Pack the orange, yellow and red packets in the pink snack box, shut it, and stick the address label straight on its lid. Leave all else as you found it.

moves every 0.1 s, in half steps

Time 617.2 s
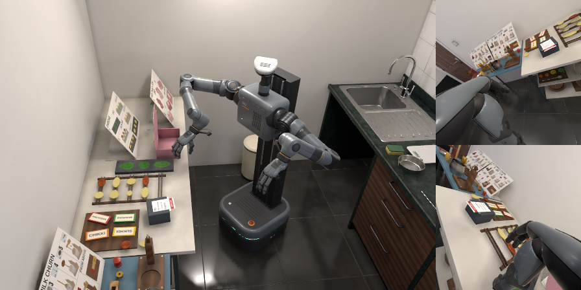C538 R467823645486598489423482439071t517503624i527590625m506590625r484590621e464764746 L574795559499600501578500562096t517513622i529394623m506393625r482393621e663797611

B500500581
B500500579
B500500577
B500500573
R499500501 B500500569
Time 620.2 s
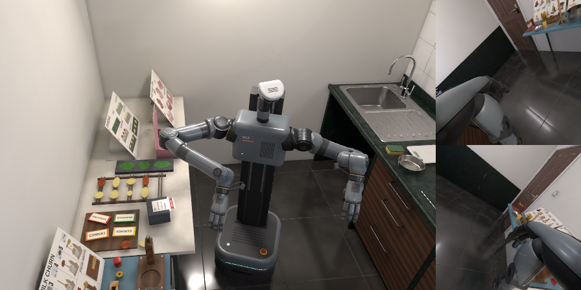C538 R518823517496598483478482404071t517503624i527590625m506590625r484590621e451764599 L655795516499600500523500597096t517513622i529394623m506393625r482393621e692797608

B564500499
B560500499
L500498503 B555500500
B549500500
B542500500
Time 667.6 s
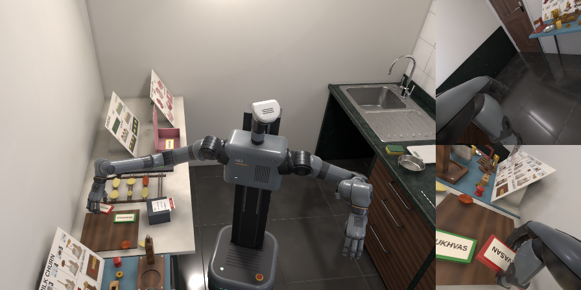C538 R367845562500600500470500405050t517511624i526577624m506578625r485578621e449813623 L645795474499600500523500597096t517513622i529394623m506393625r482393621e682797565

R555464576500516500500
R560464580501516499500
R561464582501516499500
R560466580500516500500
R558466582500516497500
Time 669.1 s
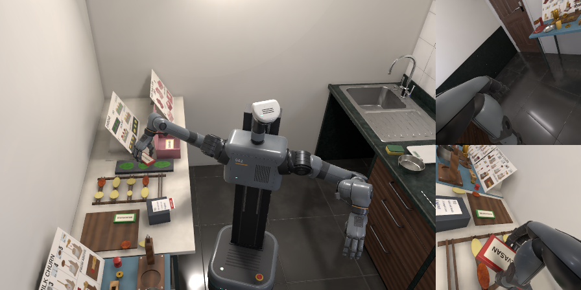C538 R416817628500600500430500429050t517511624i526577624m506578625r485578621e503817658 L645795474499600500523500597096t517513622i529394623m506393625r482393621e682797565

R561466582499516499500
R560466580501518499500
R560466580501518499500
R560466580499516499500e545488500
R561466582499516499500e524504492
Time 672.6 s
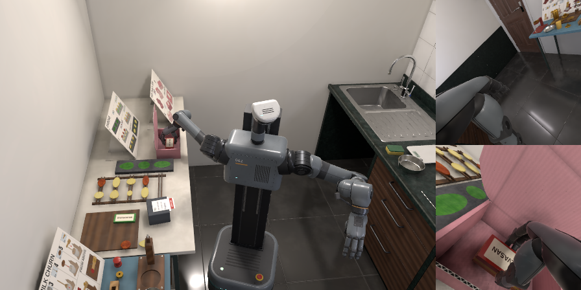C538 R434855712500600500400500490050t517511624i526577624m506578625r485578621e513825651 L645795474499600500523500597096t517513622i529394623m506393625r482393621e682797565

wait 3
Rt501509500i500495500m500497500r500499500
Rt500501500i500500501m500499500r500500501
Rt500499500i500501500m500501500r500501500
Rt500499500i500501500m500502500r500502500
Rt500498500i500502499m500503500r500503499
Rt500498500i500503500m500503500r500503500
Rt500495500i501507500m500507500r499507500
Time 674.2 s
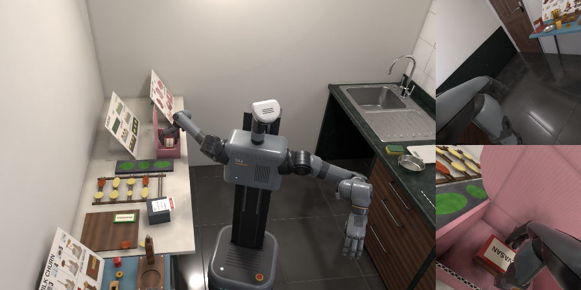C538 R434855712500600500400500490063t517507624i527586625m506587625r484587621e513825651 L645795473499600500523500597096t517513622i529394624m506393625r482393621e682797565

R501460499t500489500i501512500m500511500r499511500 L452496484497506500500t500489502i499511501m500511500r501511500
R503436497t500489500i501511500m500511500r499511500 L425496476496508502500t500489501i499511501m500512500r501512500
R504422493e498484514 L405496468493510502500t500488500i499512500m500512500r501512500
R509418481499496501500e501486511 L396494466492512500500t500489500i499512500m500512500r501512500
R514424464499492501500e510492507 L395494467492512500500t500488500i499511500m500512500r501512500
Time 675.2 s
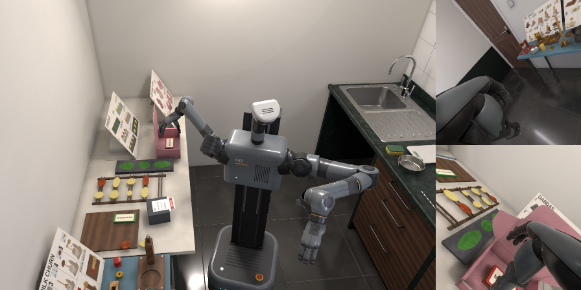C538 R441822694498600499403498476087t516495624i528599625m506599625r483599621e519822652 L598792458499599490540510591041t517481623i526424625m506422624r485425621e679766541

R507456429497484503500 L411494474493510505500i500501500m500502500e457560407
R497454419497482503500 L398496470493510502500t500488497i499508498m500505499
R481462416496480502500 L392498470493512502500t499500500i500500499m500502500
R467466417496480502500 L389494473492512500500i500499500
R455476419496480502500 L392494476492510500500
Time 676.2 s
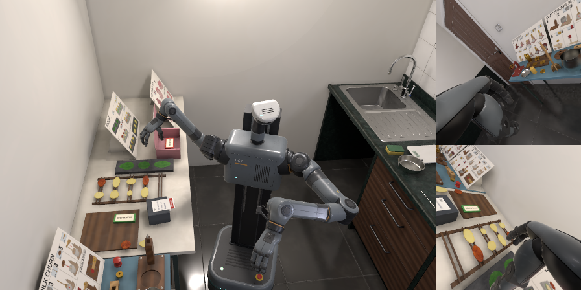C538 R421805647495600495418493443087t516495624i528599625m506599625r483599621e504822653 L552790446496598480554519582035t516479624i526427624m506427624r485426621e648782505

R435482417497482503500e457474521
R436484419497482503500e447478511
R433486419496482504500
R436482419497480506500 L499500499
R446474419499482504500
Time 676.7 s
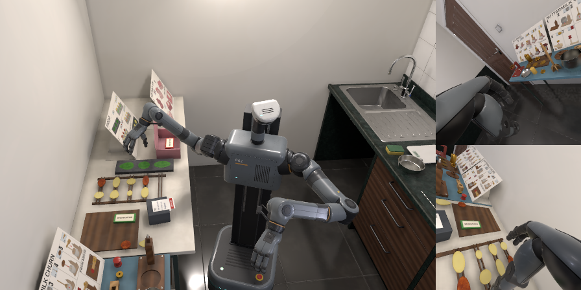C538 R404800625494600493430490429087t516495624i528599625m506599625r483599621e488816656 L552790446495598480554519582035t516479624i526427624m506427624r485426621e648782505

R457464422497484503500
R473454422497484503500
R486444423497484503500
R496436424499484504500
R506436422499484504500
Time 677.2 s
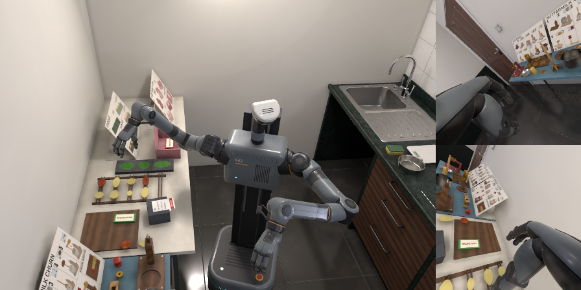C538 R399788605493599490441488420087t516495624i528599625m506599625r483599621e470808654 L552790446495598480554519582035t516479624i526427624m506427624r485426621e648782505

R515444420497482503500
R522454415497482503500
R526468411497480503500
R530478406497480503500
R533488403497478503500
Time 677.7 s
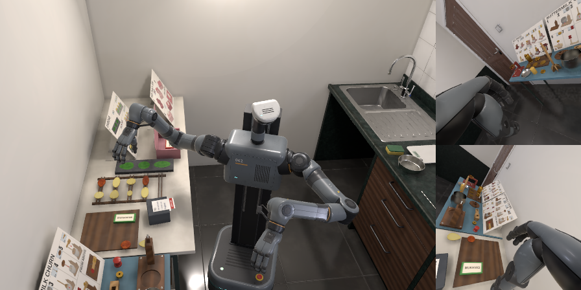C538 R407776579493599488458486410087t516495624i528599625m506599625r483599621e459801648 L552790446495598480554519582035t516479624i526427624m506427624r485426621e648782505

R534492402497478503500
R536494400497478503500
R537496402497478503500
R538496400496476502500
R537494399496476502500
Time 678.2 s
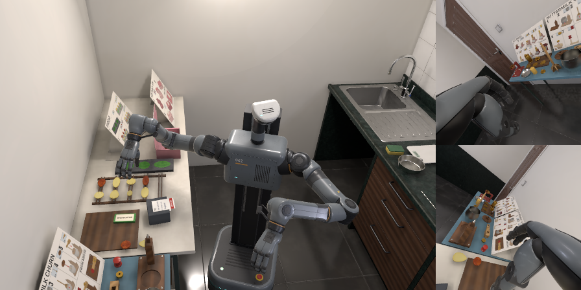C538 R417775551494599484479483404087t516495624i528599625m506599625r483599621e450796640 L552790446495598480554519582035t516479624i526427624m506427624r485426621e648782505

R536494400497478503500
R536496400497478503500
R536496400496478504500
R537494402496478504500
R537494402496478502500
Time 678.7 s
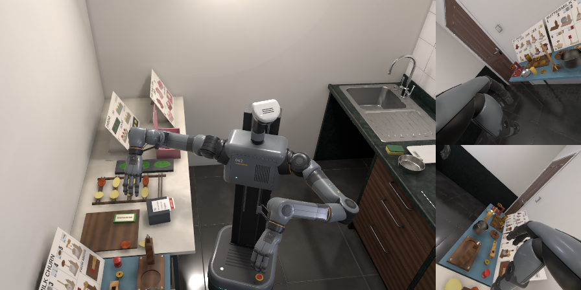C538 R428774524494598482501482402087t516495624i528599625m506599625r483599621e440785629 L552790446495598480554519582035t516479624i526427624m506427624r485426621e648782505

R533494406496478502500
R526496426496482502500
R517496451496488502500
R507498477
hold
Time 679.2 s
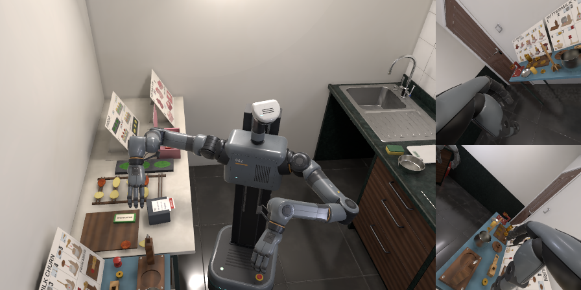C538 R433773510495598480512481403087t516495624i528599625m506599625r483599621e435775620 L553790446495598480554519582035t516479624i526427624m506427624r485426621e648782505

hold
hold
B499500500
B494500500
B486500500
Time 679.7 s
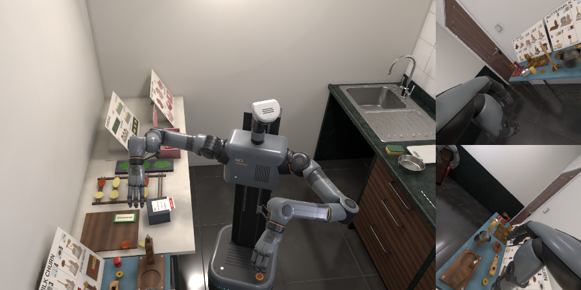C538 R433773511496598480512480403087t516495624i528599625m506599625r483599621e436775622 L553790447495598480554519582035t516479624i526427624m506427624r485426621e648782506

B478500500
B470500500
B461500499
B454500499
B448500500
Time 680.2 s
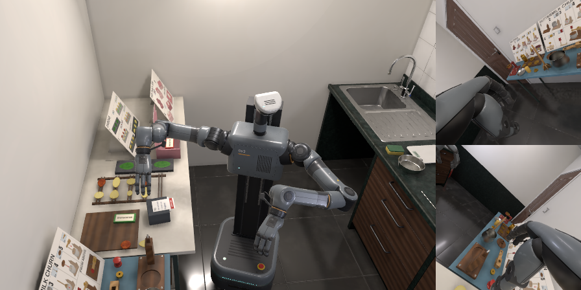C538 R438773531496598480512480403087t516495624i528599625m506599625r483599621e440775639 L557790467495598480554519582035t516479624i526427624m506427624r485426621e652782524

B443500500
B438500500
B434500500
B431500500
B431500500
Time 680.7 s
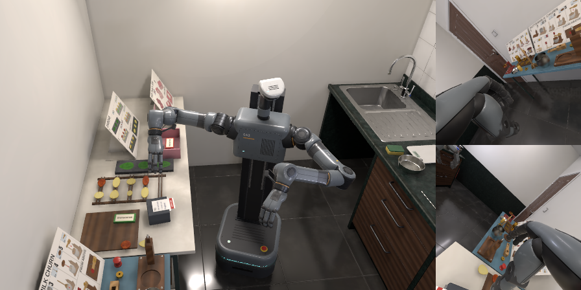C538 R446773566495598479512480403087t516495624i528599625m506599625r483599621e448775673 L566790502495598480554519582035t516479624i526427624m506427624r485426621e660782558

B431500500
B431500500
B433500500
B436500500
B440500500
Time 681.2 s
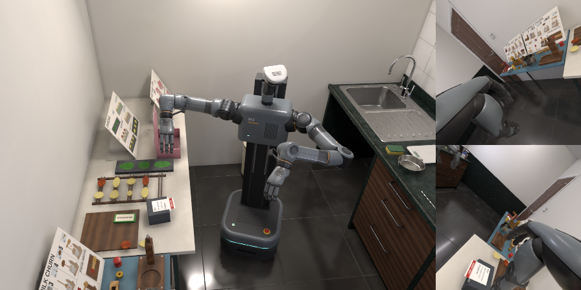C538 R455773602495598479512480403087t516495624i528599625m506599625r483599621e456776709 L574790538495598480554519582035t516479624i526427624m506427624r485426621e669782594

B446500500
B451500500
B458500500
B465500500
B474500500
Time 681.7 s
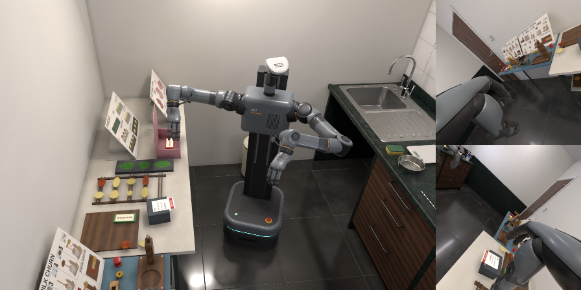C538 R460773625495598479512480403087t516495624i528599625m506599625r483599621e462776734 L579790561495598480554520582035t516479624i526427624m506427624r485426621e675782618

B482500500
B490500501
B497500499
B500500492
B500500482
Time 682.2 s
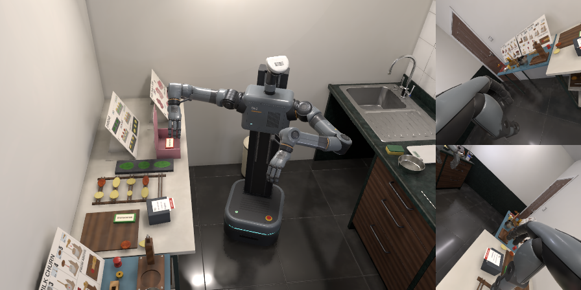C538 R460773629495598479511480403087t516495624i528599625m506599625r483599621e463776739 L579790564495598480554519582035t516479624i526427624m506427624r485426621e675782623

B499500471
R497498506 L496496504499502499500 B499500462
B499500454
R499500501 L497500500500500500500 B498500447
B497500441
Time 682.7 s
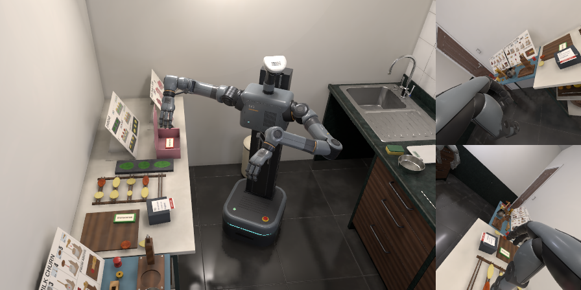C538 R447773653492598481495480402087t516495624i528599625m506599625r483599621e468776759 L553790569492598481568519571035t516479624i526427624m506427624r485426621e660782612

B497500435
L500498503 B498500430
R500500503 B498500425
B497500421
L499500501 B496500419
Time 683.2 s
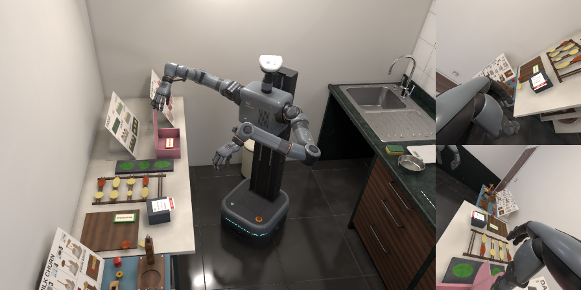C538 R435773697487598484468480407087t516495624i528599625m506599625r483599621e484776791 L513790587487598484585519549035t516479624i526427624m506427624r485426621e629782598

B497500419
B497500418
R500500500 B497500420
B497500422
B497500426
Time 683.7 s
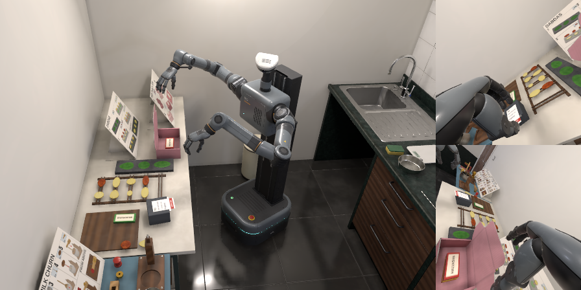C538 R436773746483598488442480421087t516495624i528599625m506599625r483599621e511776822 L478790617483598489596519522035t516479624i526427624m506427624r485426621e592782594

B497500430
B497500436
L501500499 B498500443
B498500451
R500500497 L501500496 B498500459
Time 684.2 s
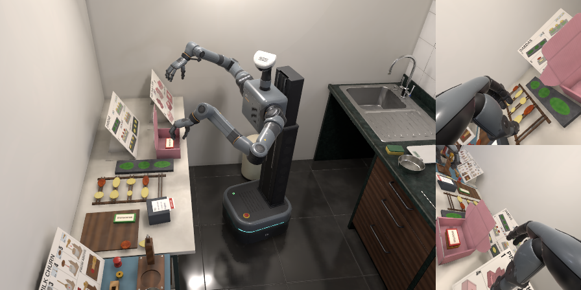C538 R446773780480598492426480436087t516495624i528599625m506599625r483599621e537776838 L459790646481598493598519500035t516479624i526427624m506427624r485426621e563782598

B499500467
R500498497 B499500476
B499500485
R498500496 L501500496
hold
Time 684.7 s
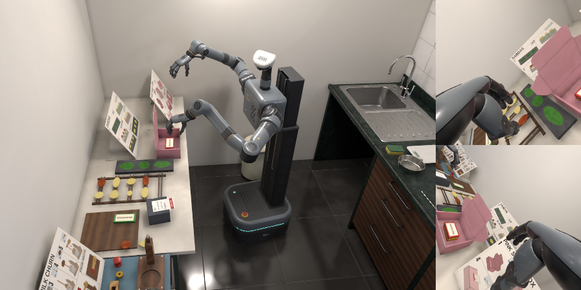C538 R450773790480598493422480441087t516495624i528599625m506599625r483599621e547776843 L455790655480598494598519494035t516479624i526427624m506427624r485426621e554782601

hold
hold
hold
hold
R500500500
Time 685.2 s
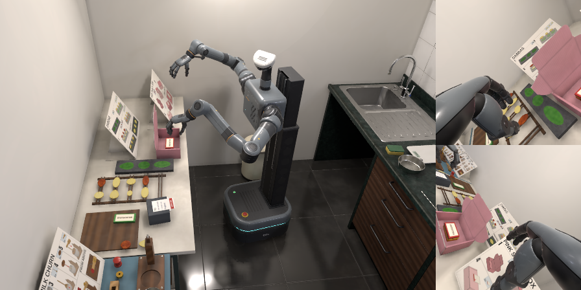C538 R450773789480598494422480441087t516495624i528599625m506599625r483599621e547776843 L455790654480598494598519494035t516479624i526427624m506427624r485426621e554782601

R499504499499502499500
R493508499498506496500e493510499
R487514496497508495500e484516497
R481520494497510495500e478516494
R478526488495514493500e477518493
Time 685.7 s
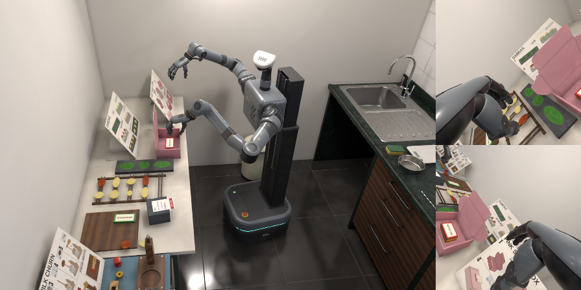C538 R448776788483598493418482446087t516495624i528599625m506599625r483599621e544778842 L455790654480598494598519494035t516479624i526427624m506427624r485426621e554782601

R474528482495518490500e468522490
R470530476495518490500e461526487
R467532468497518492500e452524481
R464530459497520492500e449520479
R465526452498520493500e446514476
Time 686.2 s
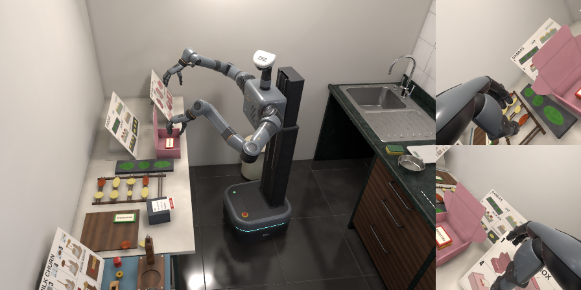C538 R439785779491599491408489464087t516495624i528599625m506599625r483599621e533783837 L455790654480598494598519494035t516479624i526427624m506427624r485426621e554782601

R466520445498520496500e446512473
R467516441500520500500e446510470
R468512437501518501500e449506470
R473506438503516503500e446496468
R476500440503516505500
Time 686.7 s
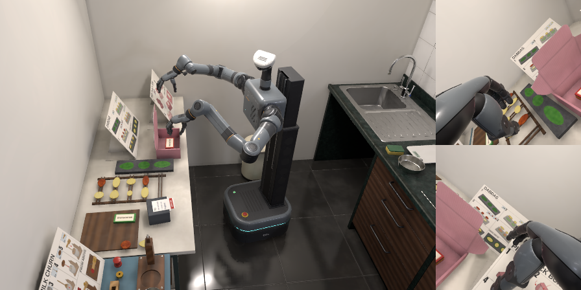C538 R430788763490599495403490480087t516495624i528599625m506599625r483599621e517784829 L455790654480598494598519494035t516479624i526427624m506427624r485426621e554782601

R480496444502514507500
R486492450502510507500e466488475
R489494458503508508500e472488477
R491492468503508508500e481486485
R493494478500506506500
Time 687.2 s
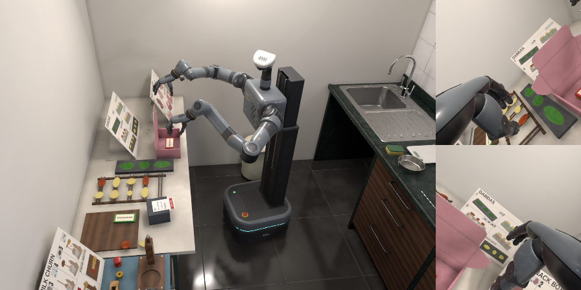C538 R426786751483599498402483489087t516495624i528599625m506599625r483599621e508781822 L455790654480598494598519494035t516479624i526427624m506427624r485426621e554782601

R497496489
hold
hold
hold
hold
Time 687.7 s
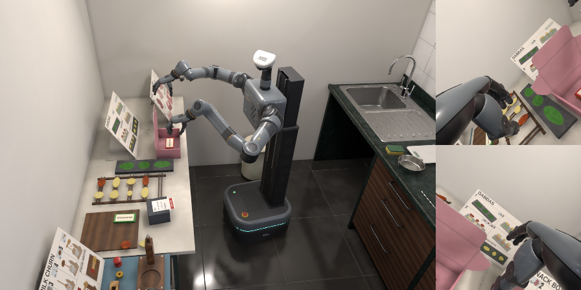C538 R426786751483598498402483490087t516495624i528599625m506599625r483599621e507781822 L455790654480598494598519494035t516479624i526427624m506427624r485426621e554782601

R493518499 L488498516501498499500
R484538499 L474498538504498498500
R473564500 L457496563507496495500
R466578499501500501500 L445494579510494495500
R472572499 L442494588510494495500
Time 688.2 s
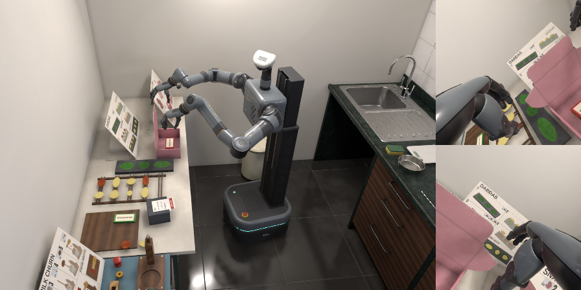C538 R420800750483599499402483490087t516495624i528599625m506599625r483599621e507787820 L445789669484599499599516498035t516479624i526427624m506427624r485426621e541782610

R482548500 L444494587510494495500
R493522499 L444492587508494497500
R499506499 L444492587508492497500
L442494585511492497500e449478581
L441494587511494497500e458474583
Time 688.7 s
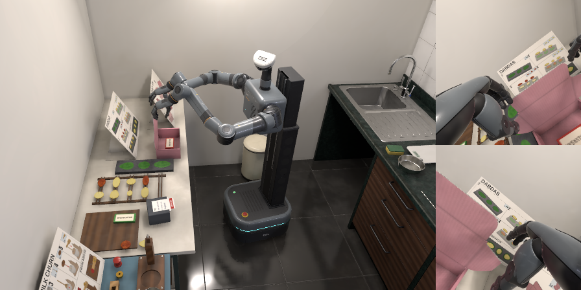C538 R418805750482598498402482490087t516495624i528599625m506599625r483599621e508790820 L429787693489599507599510506035t516479624i526427624m506427624r485426621e524777631

L441494587511494497500e462470590
L444494584508494497500
L456494568507494498500
L470496548506496500500
L484498524504498501500
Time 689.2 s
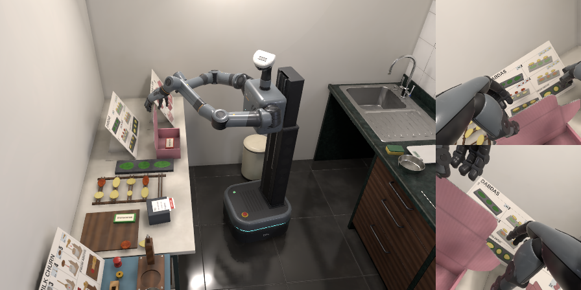C538 R418805750482598498402482490087t516495624i528599625m506599625r483599621e508790820 L418786712493599512599506511035t516479624i526427624m506427624r485426621e516769654

hold
hold
hold
R500508503e501498501 L496514504t500496499i500502500m500502500r500503500
R501520501e504500504 L495532509500502500500t500494499i499507500m500508500r501509500
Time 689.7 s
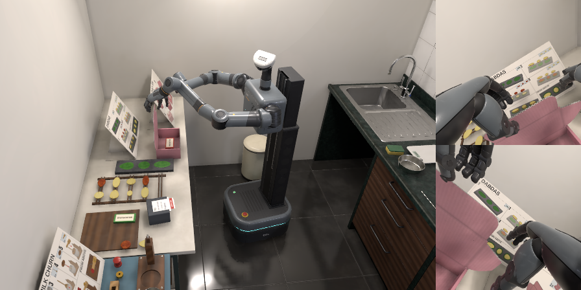C538 R418806750482598498402482490087t516495624i528599625m506599625r483599621e508789820 L417788712492599513599507511032t516477623i526429624m506429624r485428621e516770656

R503540500500502500500 L496550507500504500500t500494500i499510500m500510500r501511500
R504558501 L497562503i500504500m500505500r500505500
R506570500 L499568501t500497500i500504500m500504500r500503500
R507570501 L500566500t500496500
R507558501 L503552500t500496500
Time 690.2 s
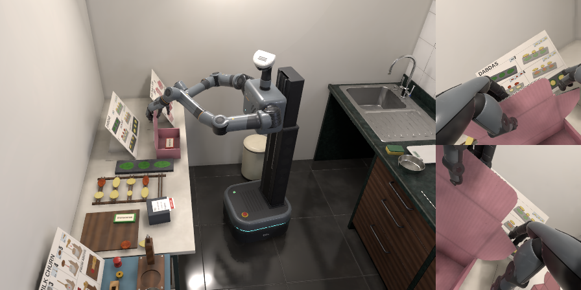C538 R420821750483598498402482491087t516495624i528599625m506599625r483599621e511795821 L416803713492599513599507509018t517472623i525437624m506437625r486437621e517778655

R506540500 L501536501t501492498i500504499m500502499
R503518500 L500518500t500499500i500501500m500501500
R500506500 Lt501495498i500503499m500502499
Lt501489497i500506498m500503499
Lt500502501i500499501m500499501
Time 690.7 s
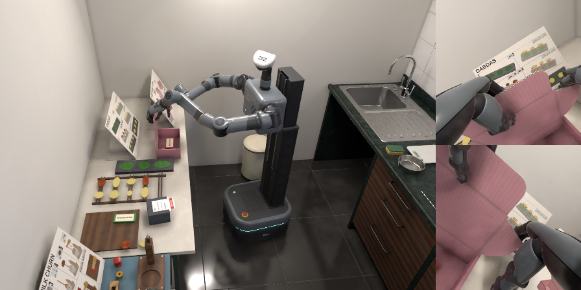C538 R420826750482598498402482491087t516495624i528599625m506599625r483599621e512797821 L416808713492599513599507509003t518461621i524443623m506441623r486437621e517781654

Lt499504502i500498501m500501501r500503500
Lt499508502i500501501m500503501r501506500
Lm500505500
Li500504500m500505500r501506500
Li500504500m500506500r501506500
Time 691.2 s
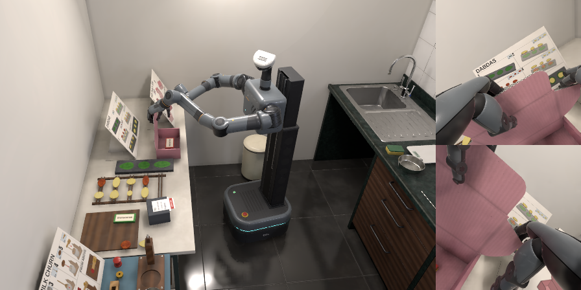C538 R420826750482598498402482491087t516495624i528599625m506599625r483599621e512797821 L416808713492599513599507509009t516469624i524443624m506445625r487444621e517781654

Li500504500
Li500504500
Lt501493499i500502499m500502499
Lt502481494i499508496m500505497r500504500
Lt503471488i499513493m500508495
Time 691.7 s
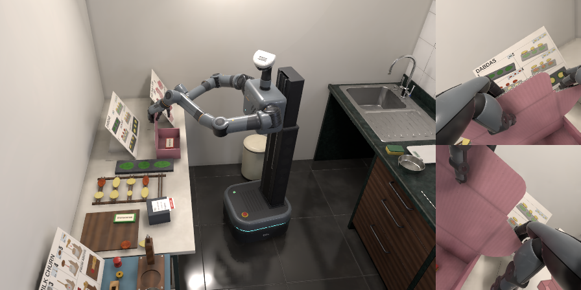C538 R420826750482598498402482491087t516495624i528599625m506599625r483599621e512797821 L416808713492599513599507509000t517465623i524449623m506449624r487448622e517781654

Lt504472487i499514493m500509495r500506497
Lt504473488m500510495r501508496
hold
Lr500506497
Lm500509495
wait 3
L501498501
hold
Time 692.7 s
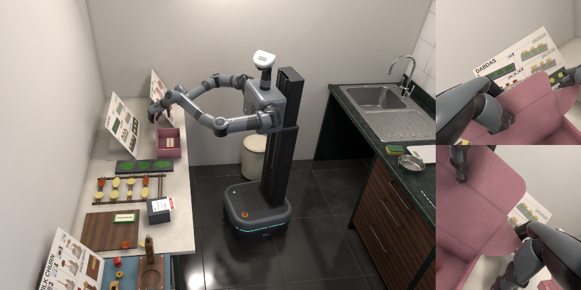C538 R420826750482598498402482491087t516495624i528599625m506599625r483599621e512797821 L416808713492599513599507509000t517463622i524449623m506450624r487450621e517781654

hold
R516500501 L501510501
R533498502 L501520501
R545498503 L501520501
R551502500500500500500e525486526
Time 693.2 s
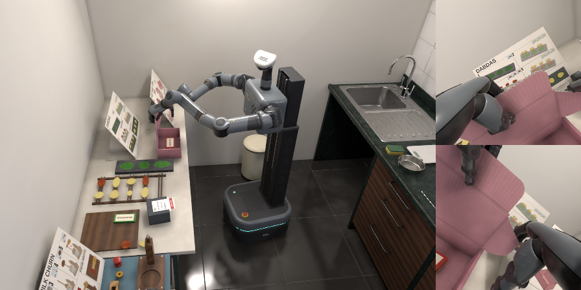C538 R426825750482598498402482491088t516495624i529600624m506599625r483599621e516796824 L417809713491599514599508509000t517463622i524450623m506450624r487450621e517782654

R552510490500500506500
R550512480501500511500i500497501
R542512468499500516500 L497520500
R532512456500500518500i500497501
R516514450500498518500
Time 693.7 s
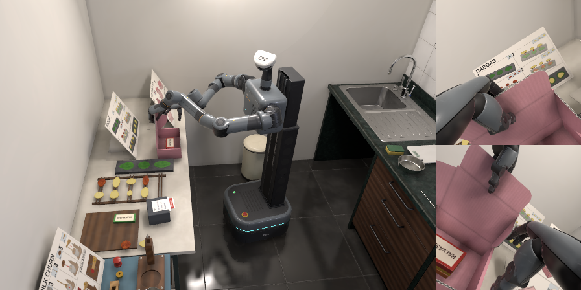C538 R439828743469595497405469492087t516495624i528598625m506599625r483599621e521800826 L417809713491599513599508509000t517463622i524450623m506450624r487450621e517782654

R500514446500498518500
R486514447500498518500
R476512452498498517500
R470510462498500511500
R467506473499500507500i500502499
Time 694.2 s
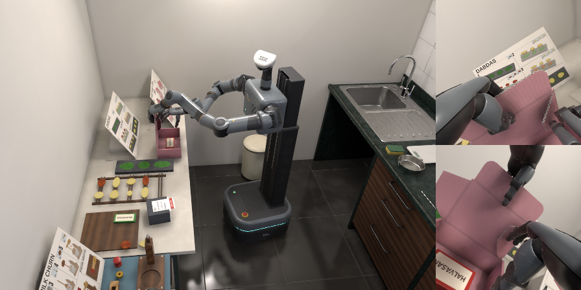C538 R435830731456590496411456492086t516495624i528596626m506599625r483599621e517810817 L417809713491599513599508509000t517463622i524449623m506450624r487450621e517782654

R474504484500498506500
R481504491i500503499
R487504496i500504499
Ri500504499e496494502
hold
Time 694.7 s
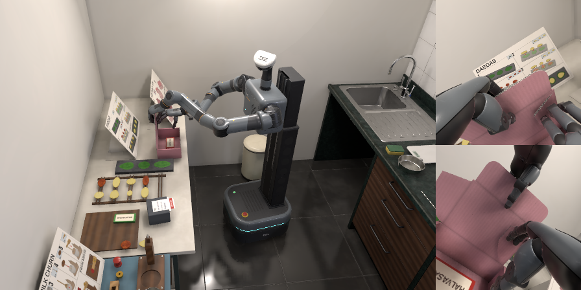C538 R432830729454588496412453491086t516495624i528596625m506599625r483599621e514811814 L417809713491599513599508509000t517463622i524449623m506450624r487450621e517782654

Ri500505499
hold
Ri501506499
hold
Ri501507499
hold
Ri501507498
hold
Ri501508498
Ri501508498
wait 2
Ri501509498
hold
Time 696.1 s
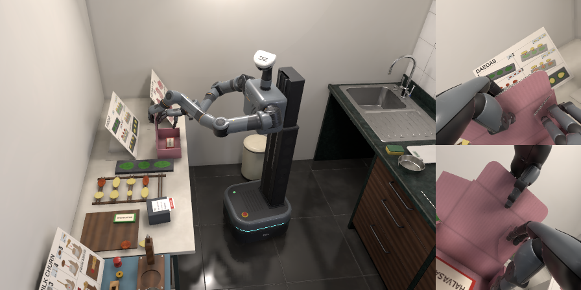C538 R432830729454588496412453491087t516495624i528597625m506599625r483599621e514811815 L416809713491599513599508509000t517463622i524449623m506450624r487450621e517782654

Ri501509497
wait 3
Lt505474489r500507497
hold
Ri501509498
hold
hold
R513498512500500497500
